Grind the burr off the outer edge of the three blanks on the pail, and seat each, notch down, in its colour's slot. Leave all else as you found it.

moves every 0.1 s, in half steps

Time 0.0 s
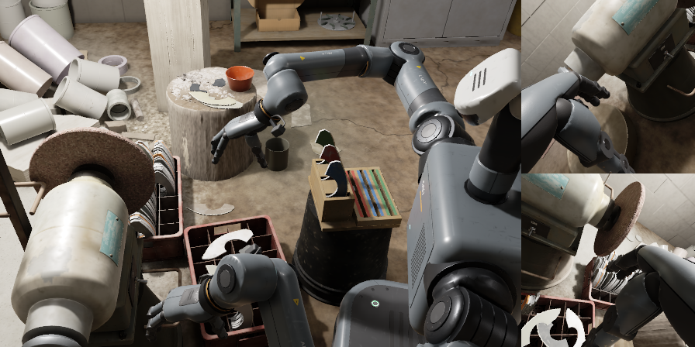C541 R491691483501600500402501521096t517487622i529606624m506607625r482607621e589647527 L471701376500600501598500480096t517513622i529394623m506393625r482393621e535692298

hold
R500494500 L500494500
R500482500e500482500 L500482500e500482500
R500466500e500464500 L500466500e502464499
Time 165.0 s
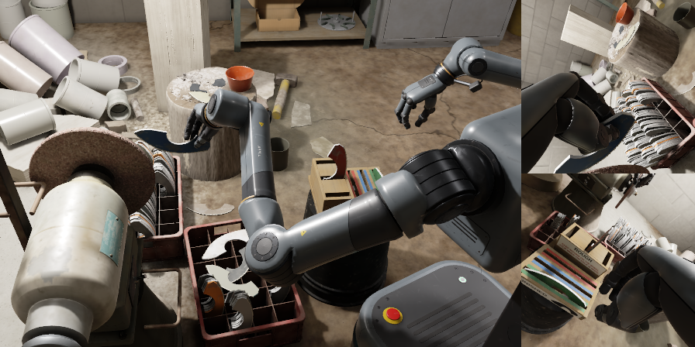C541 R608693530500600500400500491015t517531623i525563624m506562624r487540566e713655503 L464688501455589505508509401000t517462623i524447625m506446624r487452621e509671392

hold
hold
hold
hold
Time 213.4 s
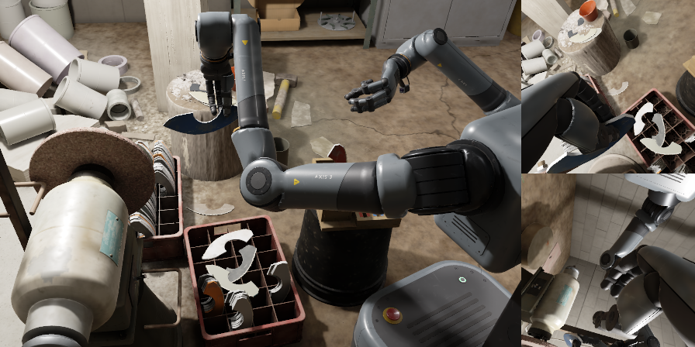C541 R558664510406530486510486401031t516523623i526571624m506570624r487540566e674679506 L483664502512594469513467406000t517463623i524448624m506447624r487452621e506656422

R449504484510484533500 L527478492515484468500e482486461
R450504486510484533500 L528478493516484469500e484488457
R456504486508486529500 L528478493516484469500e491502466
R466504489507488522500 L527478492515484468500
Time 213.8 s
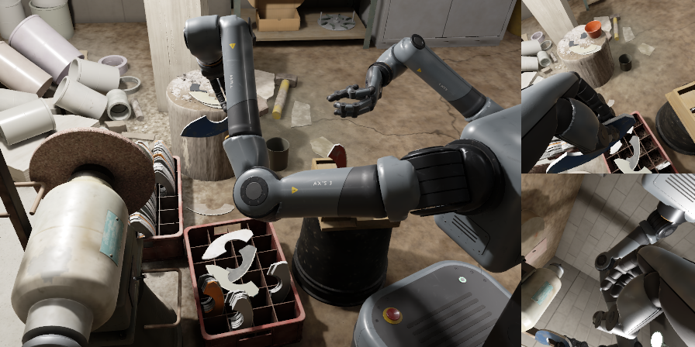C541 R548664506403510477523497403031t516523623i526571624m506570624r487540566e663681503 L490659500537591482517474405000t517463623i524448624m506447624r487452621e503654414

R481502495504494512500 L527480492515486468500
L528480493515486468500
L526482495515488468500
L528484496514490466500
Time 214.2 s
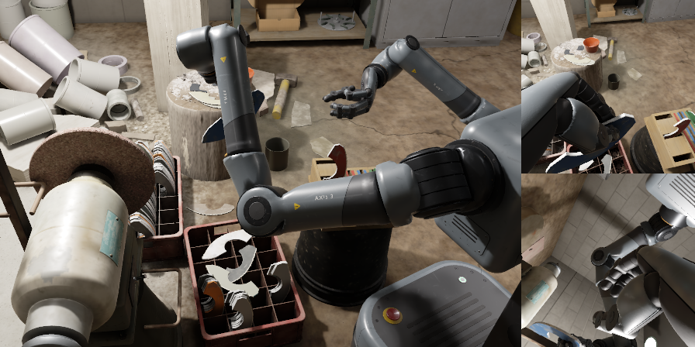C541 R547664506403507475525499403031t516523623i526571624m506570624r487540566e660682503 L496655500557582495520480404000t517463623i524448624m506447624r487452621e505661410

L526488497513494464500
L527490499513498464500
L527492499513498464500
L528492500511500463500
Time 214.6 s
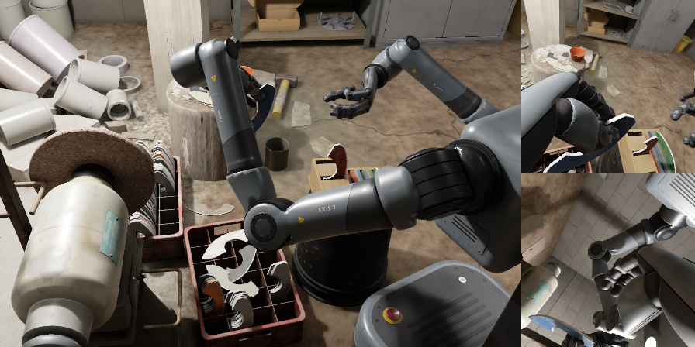C541 R547664506403507476524499403031t516523623i526571624m506570624r487540566e660682503 L503652499578562505518484403000t517463623i524448625m506447624r487452621e508668409

L527492502511500463500
L527494502513500464500
L527494502513500464500
L528494500511500463500
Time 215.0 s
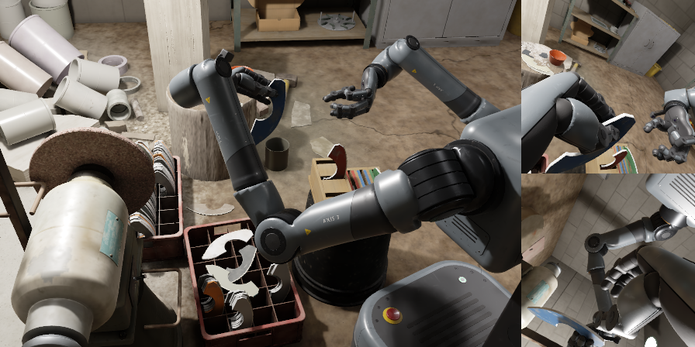C541 R547664506403507476524499403031t516523623i526571624m506570624r487540566e660682503 L508650500591541509515488402000t517463623i524448625m506447624r487452621e513675409

L530492502511502463500
L528494500511502466500
L524494501509500470500
L520496502509500475500
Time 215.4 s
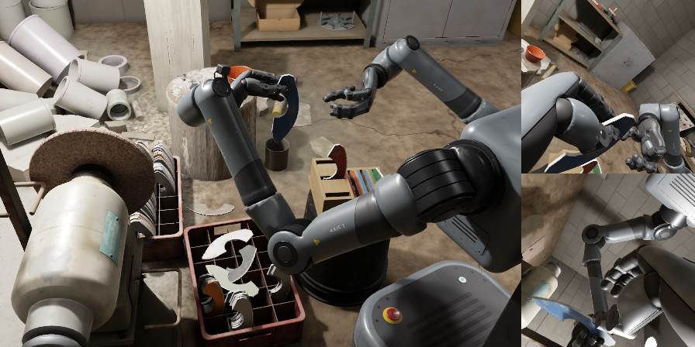C541 R547664506403507476524499403031t516523623i526571624m506570624r487540566e660682503 L515648500599514510511493401000t517463623i524448625m506447624r487452621e520683409

L511498501506500485500
hold
hold
hold
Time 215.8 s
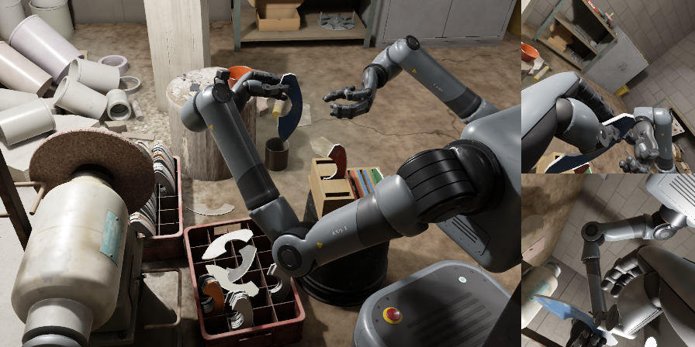C541 R547664506403507476524499403031t516523623i526571624m506570624r487540566e660682503 L516647500599509510511494401000t517463623i524448625m506447624r487452621e522685409

hold
hold
hold
hold
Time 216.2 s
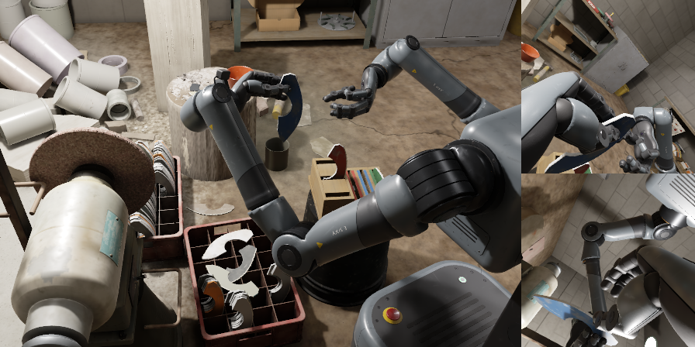C541 R547664506403507476524499403031t516523623i526571624m506570624r487540566e660682503 L516647500599509510511494401000t517463623i524448625m506447624r487452621e522685409

hold
R482504494
R462506487499502498500
R445510482499504498500
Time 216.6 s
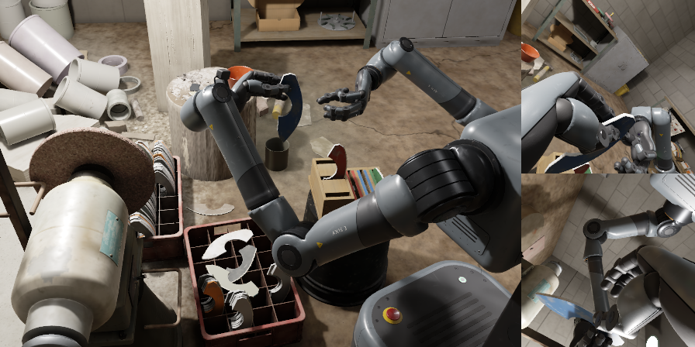C541 R541665504403507476524498403031t516523623i526571624m506570624r487540566e657681503 L516647500599509510511494401000t517463623i524448625m506447624r487452621e522685409

R440510482499506498500e463492499
R441510483e463490499
R448508485500504500500e465492497
R457506488
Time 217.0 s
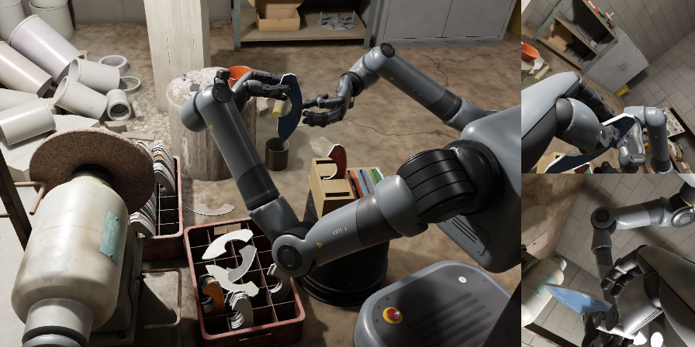C541 R529667501403507479521498402031t516523623i526571624m506570624r487540566e649680502 L516647500599509510511494401000t517463623i524448625m506447624r487452621e522685409

R468502492 L502498499
R483500495
R496500498
hold
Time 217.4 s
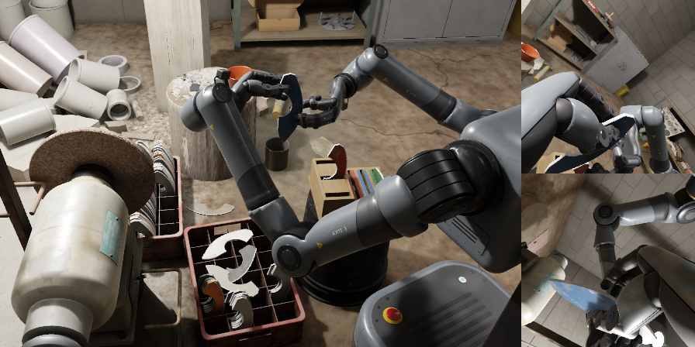C541 R526667500402507479521498402031t516523623i526571624m506570624r487540566e645679502 L516647500599509510511494401000t517463623i524448625m506447624r487452621e522685409

hold
hold
hold
Rt501502500i500499500m500498500
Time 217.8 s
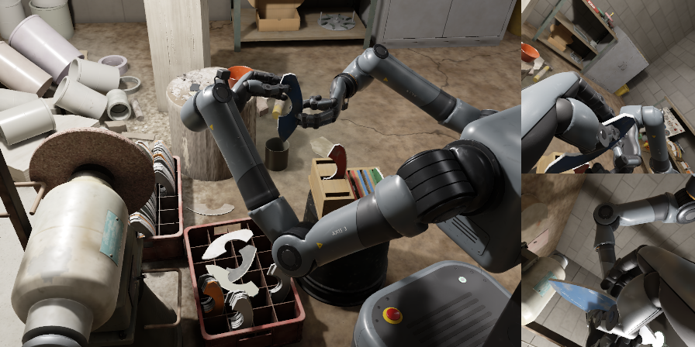C541 R526667500402507479521498402031t516523623i526571624m506570624r487540566e645679502 L516647500599509510511494401000t517463623i524448625m506447624r487452621e522685409

Rt501505500i500496500m500496500
hold
Ri500496500m500496500
Rt500503500i500496500m500496500
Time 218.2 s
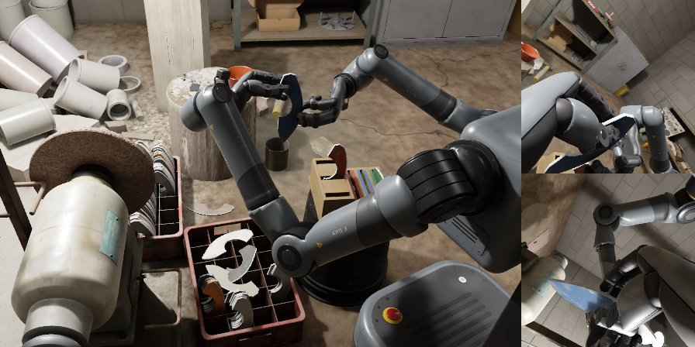C541 R526667500402507479521498402023t517527623i525567624m506566624r487540566e645679502 L516647500599509510511494401000t517463623i524448625m506447624r487452621e522685409

Rm500496500
Rt500503500i500496500m500496500
Rt500503500i500496500m500496500
Rt500503500i500496500m500496500
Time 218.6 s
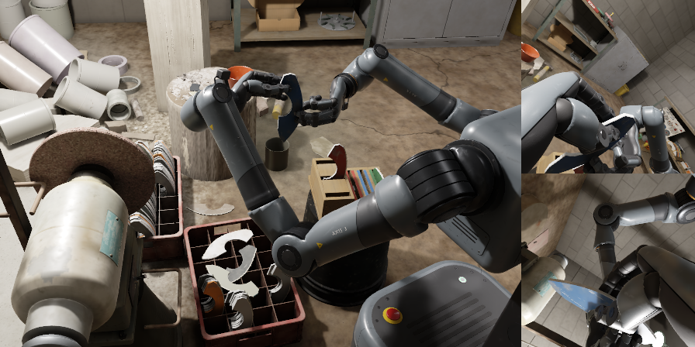C541 R526667500402507479521498402015t517530623i525562624m506561624r487540566e645679502 L516647500599509510511494401000t517463623i524448625m506447624r487452621e522685409

Rt500503500i500496500m500496500
Rt500503500i500496500m500496500
Rt499503500i500496500m500496500
Rt499503500i500496500m500496500
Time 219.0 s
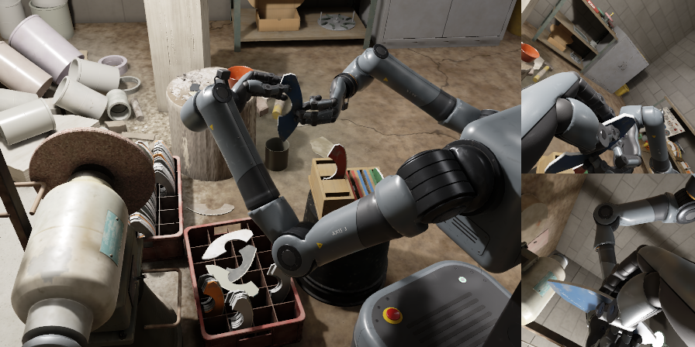C541 R526667500402507479521498402005t517534623i524557624m506556624r487540566e645679502 L516647500599509510511494401000t517463623i524448625m506447624r487452621e522685409

Rt500504500i500496500m500498500
Rt500504500i500495500m500501500
Rt501505499i500497499m500497499
Rt502518493i499491496m500490495r500500498
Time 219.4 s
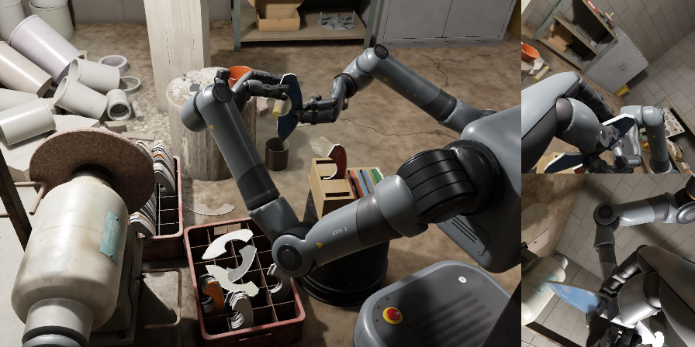C541 R526667500402507479521498402002t517536624i524554625m506555625r487540566e645679502 L516647500599509510511494401000t517463623i524448625m506447624r487452621e522685409

Rt504530485i499485492m500484492r500500497
Rt505533482i499483491m500484490r500500497
Rt505532483i498481491m500483490r500500497
Rr500500497
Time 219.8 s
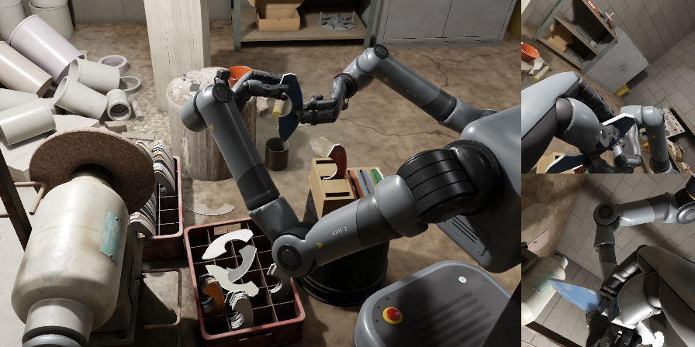C541 R526667500402507479521498402000t516539622i524554624m506554624r487540563e645679502 L516647500599509510511494401000t517463623i524448625m506447624r487452621e522685409

Rr500500497
Rr500500497
L500500500
Rr500501498
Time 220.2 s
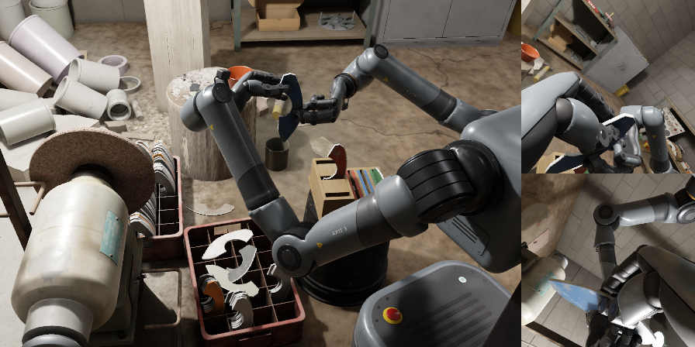C541 R526667500402507479521498402000t516539622i524554624m506554624r487540559e645679502 L516647500599509510511494401000t517463623i524448625m506447624r487452621e522685409

Lt502483494i499511496m500506497
Lt499500500i500501500m500501500
Rr500501499 Lt500501500i500499500m500499500r500499500
Lt500501500i500498500m500498500r500498500
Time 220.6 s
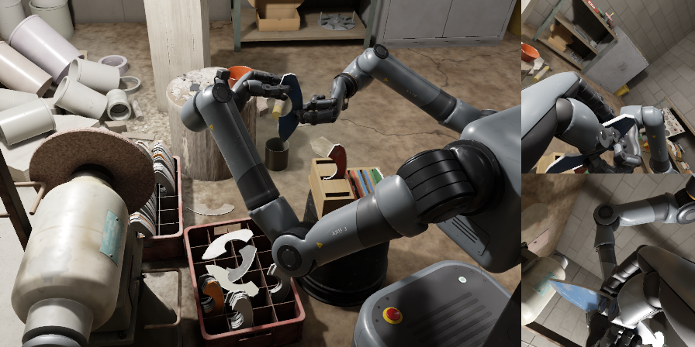C541 R526667500402507479521498402000t516539622i524554624m506554624r487542558e645679502 L516647500599509510511494401002t517465624i524447625m506446625r487452621e522685409

Lt501501499i500498499m500498499r500497500
Lt500502499i500498499m500497499r500496500
Lt500507500i501488500m500492500r499490500
Lt500510501i501485500m500488501r499485500
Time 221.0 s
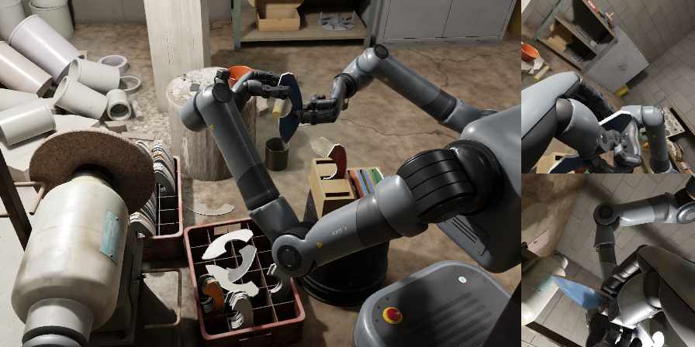C541 R526667500402507479521498402000t516539622i524554624m506554624r487542557e645679502 L516647500599509510511494401010t517468623i525442624m506441624r487446621e522685409

Lt500507500i501490500r499489500
Lt500503500r499491500
hold
hold
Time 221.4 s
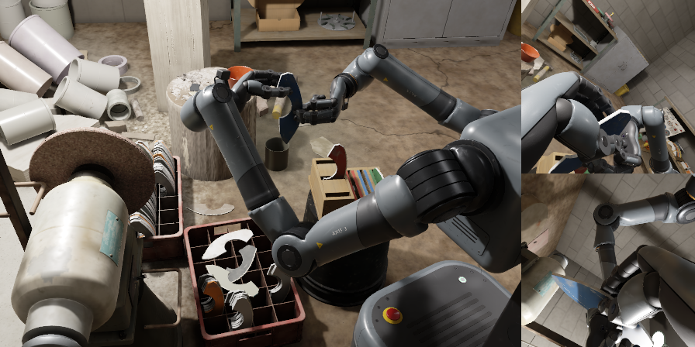C541 R526667500402507479521498402000t516539622i524554624m506554624r487542557e645679502 L516647500599509510511494401026t517475623i525432624m506432625r486433621e522685409

hold
hold
hold
hold
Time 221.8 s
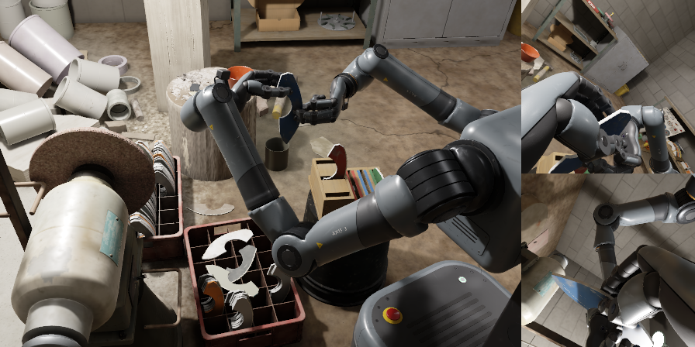C541 R526667500402507479521498402000t516539622i524554624m506554624r487542557e645679502 L516647500599509510511494401026t517475624i525432624m506432625r486432621e522685409

hold
hold
L486500498
L466498496
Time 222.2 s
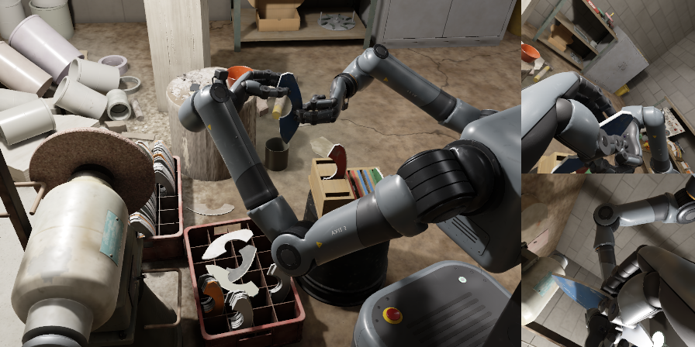C541 R526667500402507479521498402000t516539622i524554624m506554624r487542557e645679502 L514647500599509510511494401026t517475624i525432624m506432625r486432621e522685409

R514496502499500498500 L460510498500500503500
R540492509499502496500 L472532504498500507500
R562490514495506491500 L495552509497502510500
R571490515491512482500 L513560513499502511500
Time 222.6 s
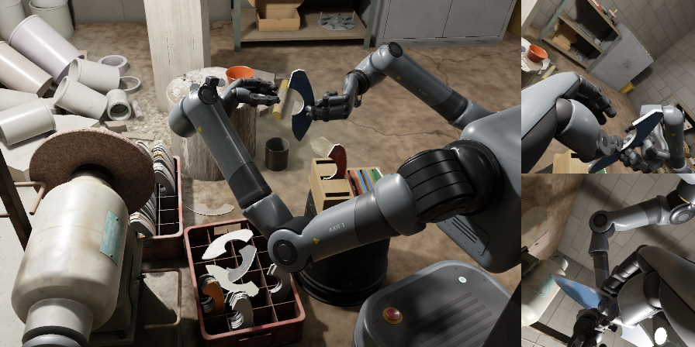C541 R535666502402512482517494402000t516539622i524554624m506554624r487542557e652681502 L510655501599514509510494401026t517475624i525432624m506432625r486432621e520683410

R564494510487518477500 L523564513500500510500
R548500506486520476500e565504505 L526564513497500510500
R537504504485522474500 L526564513497502510500
R532504505483522475500 L527564515497502510500
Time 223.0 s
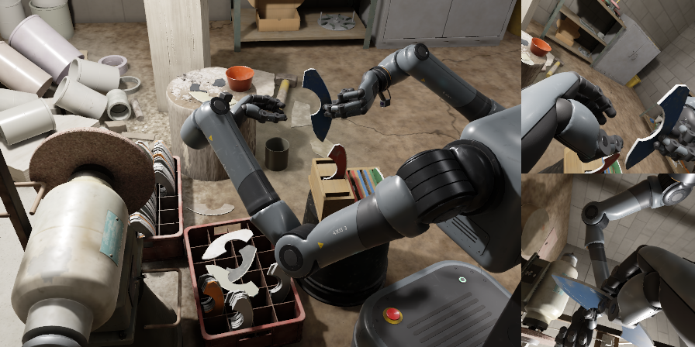C541 R546666504405530495499482402000t516539622i524554624m506554624r487542557e666682504 L515669504597521508510494401026t517475624i525432624m506432625r486432621e524686409

R531504504483520475500 L527564515497500510500
R531502504483520475500 L526562513499500511500
R531502504485522474500t506530484i498480490m500483491r500501499 L526564513499502511500
R532502505486522476500 L527564515497502510500
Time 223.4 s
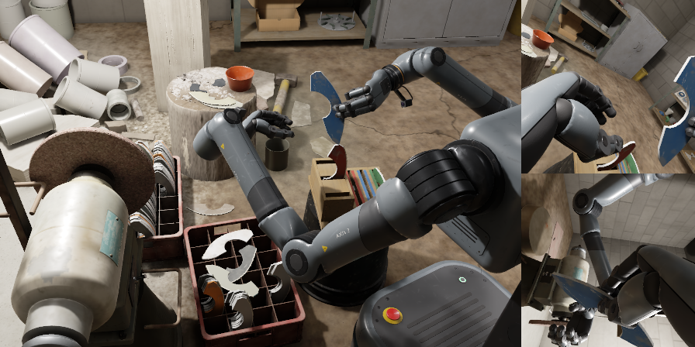C541 R552668505412547505480472406000t517539622i524554624m506553624r486543557e675680504 L520683507596529507510493401026t517475624i525432624m506432625r486432621e527689408

R532504505486522476500 L527562515497502510500
R531504504483522475500 L528560513497500510500
R529504505483522475500 L534556511497500510500
R529504505485522474500 L543548509497500510500
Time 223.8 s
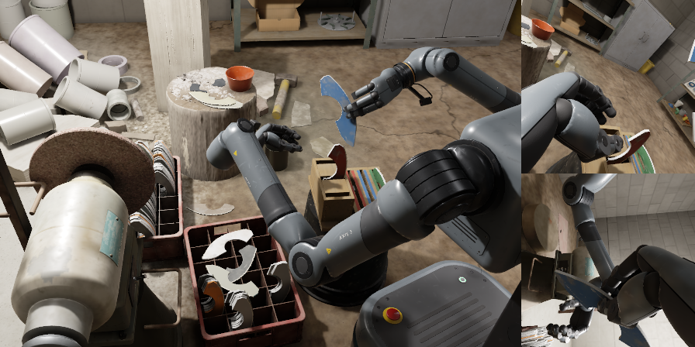C541 R560669506424563512459467415000t517539622i524554624m506552624r486543556e683677506 L527696510593535506509492401026t517475624i525432624m506432625r486432621e531692407

R531502506485522474500 L549536507498500507500
R531502506485522474500 L549526504499500506500
R531504506485522474500 L537516501
R529504505485522474500 L518506501
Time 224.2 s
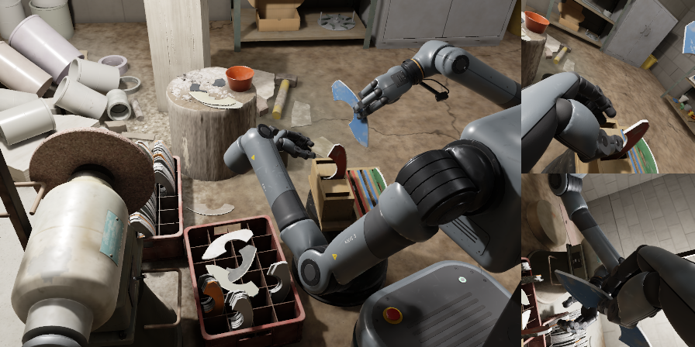C541 R567671508440578515440467427000t517539622i524554624m506552624r486543556e688673507 L536701511592538506510492401026t517475624i525432624m506432625r486432621e536695405

R529504505483522475500
R531504506483522475500
R529508508483522475500
R528512506485522474500
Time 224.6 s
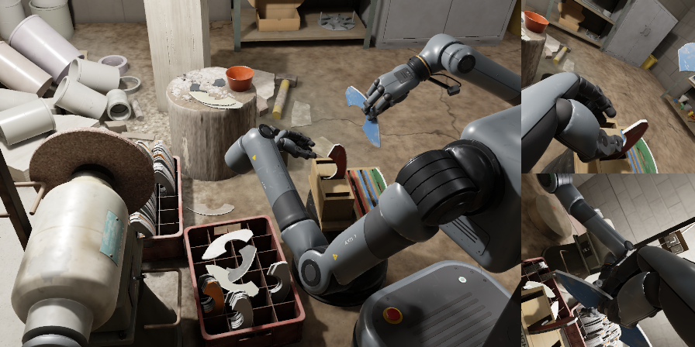C541 R574672509458590512423472442000t517539622i524554624m506552624r486543556e692669509 L536701511592538506510492401026t517475624i525432624m506432625r486432621e536695405

R527524505484522477500
R525540506484526480500t504531485m500485492
R524560504484528482500 L500500500498500501500
R520578502483528485500
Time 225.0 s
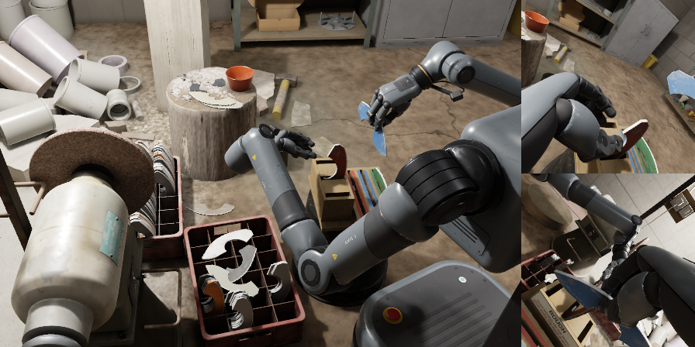C541 R579683510473596507410478461000t517539623i524554624m506552624r486543556e695669507 L536701511592539506510491401026t517475624i525432624m506432625r486432621e536695405

R517590502484530487500
R517596502484532487500
R516598500485528491500
R513598500488524492500
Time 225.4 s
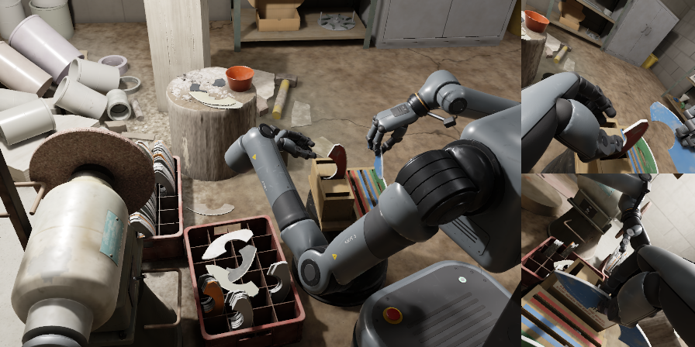C541 R583704510482598500403483484000t517539623i524554624m506552624r486543556e700675500 L536701511592539506510491401026t517475624i525432624m506432625r486432621e536695405

R508592501492516493500
R504584499496510498500
R503576500
R500568500
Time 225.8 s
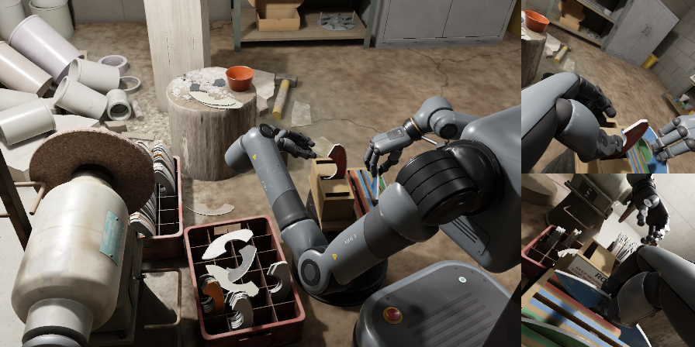C541 R584721510484599499402484491000t517539623i524554624m506552624r486543556e701681494 L536701511592539506510491401026t517475624i525432624m506432625r486432621e536695405

R500548500
hold
R500502500
hold
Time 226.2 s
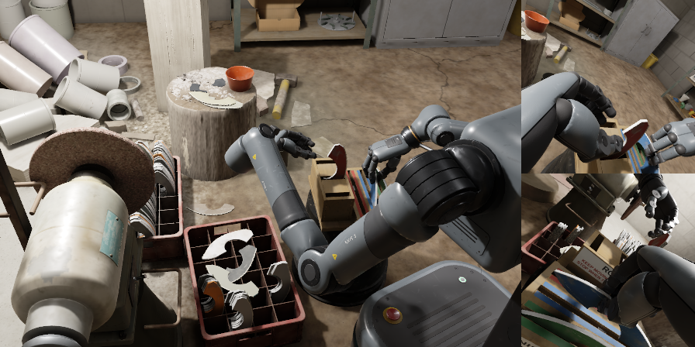C541 R584726509484599499402484491000t517539623i524554624m506552624r486543556e701682492 L536701511592539506510491401026t517475624i525432624m506432625r486432621e536695405

hold
hold
hold
hold
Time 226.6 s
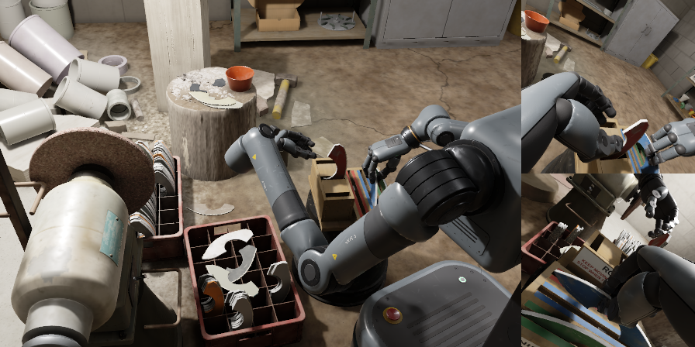C541 R584726509484599499402484491000t517539623i524554624m506552624r486543556e701682492 L536701511592539506510491401026t517475624i525432624m506432625r486432621e536695405

hold
hold
hold
hold
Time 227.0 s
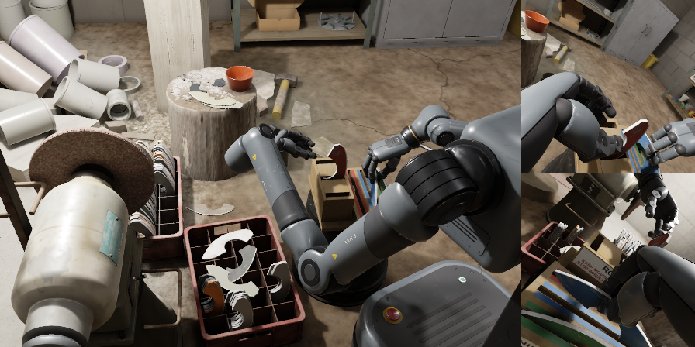C541 R584726509484599499402484491000t517539623i524554624m506552624r486543556e701682492 L536701511592539506510491401026t517475624i525432624m506432625r486432621e536695405

R498502501501494494500 L518508506499500498500
R498504501501490492500 L537516514498500494500
R497506502503484490500 L549522520497498492500
R498508501503480490500 L552522520497498492500
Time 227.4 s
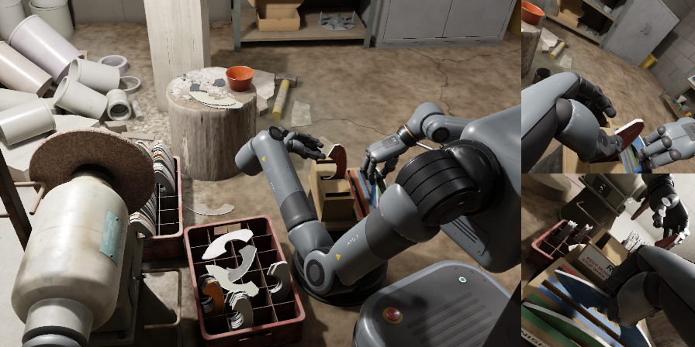C541 R584727510490599499402490482000t517539623i524554624m506552624r486543556e698681495 L544705514593535505510489401026t517475624i525432624m506432625r486432621e539697406

R498506501503482490500 L549522517496500495500
R498504501501486492500t503531484m500485491 L546520512496500495500
L539514507
R500500500502498499500 L532510502
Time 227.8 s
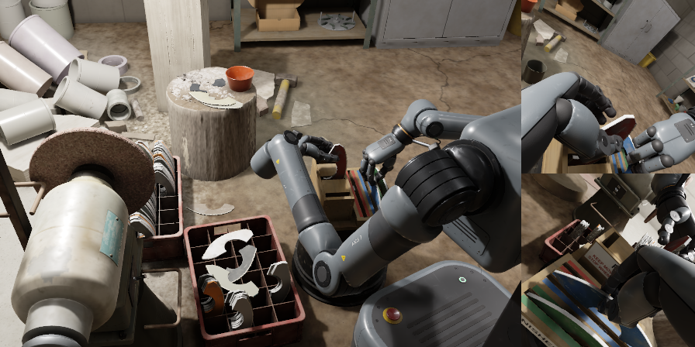C541 R584728510495600499404495474000t516539623i524554624m506552624r486543556e695679499 L552708516594533505510486401026t517475624i525432624m506432625r486432621e543699406

L518504501
hold
hold
R500498500
